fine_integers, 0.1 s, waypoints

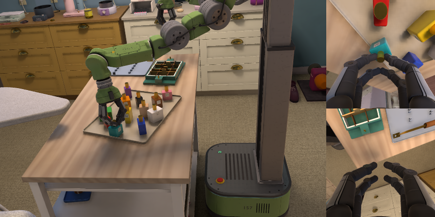R 437 -400 206, 1 0 -100, 94 -34 1, 14, tips 18 -15 146, 18 15 147, -18 15 146, -18 -14 146. L 545 456 69, -16 20 -97, -78 -63 0, 11, tips 18 13 146, 18 -14 145, -18 -6 142, -18 6 142. Base. Camera 136 1559 768, 17 -85 -49, -99 -14 -9
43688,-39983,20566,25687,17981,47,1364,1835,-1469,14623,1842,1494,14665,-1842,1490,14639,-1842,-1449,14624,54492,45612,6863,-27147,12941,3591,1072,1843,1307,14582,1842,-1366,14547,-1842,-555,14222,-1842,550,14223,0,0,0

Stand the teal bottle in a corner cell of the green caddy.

43680,-39985,20531,25687,17981,47,1441,1835,-1441,14638,1842,1505,14689,-1842,1356,14598,-1842,-1460,14620,54443,45476,7866,-27148,12941,3594,0,1844,-201,13968,1842,801,13545,-1842,652,13634,-1842,-656,13634,62,-29,7
